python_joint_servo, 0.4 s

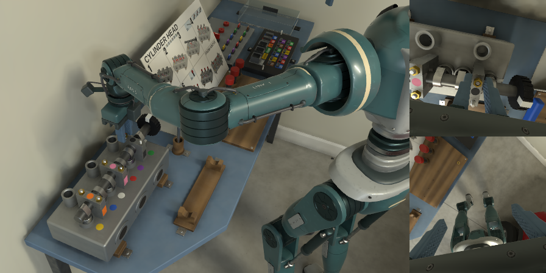R joints 120 32 -87 112 -59 97 -98, 342 -85 416, 0 0 -100, 0 -100 0, 110. L joints 66 97 -81 88 94 -75 -151, 318 604 165, 0 0 -100, 61 -79 0, 21. Torso joints 474. Base. Camera -415 815 942, 59 -37 -72, -47 -88 7
right.servo_j([2.097, 0.563, -1.522, 1.955, -1.031, 1.696, -1.703])
right.gripper.move(0.110)
left.servo_j([1.147, 1.696, -1.408, 1.542, 1.632, -1.316, -2.643])
left.gripper.move(0.021)
torso.move(0.474)
base.move(0.000, 0.000, 0.000)

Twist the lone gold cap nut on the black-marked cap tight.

left.servo_j([1.140, 1.698, -1.397, 1.544, 1.633, -1.321, -2.446])
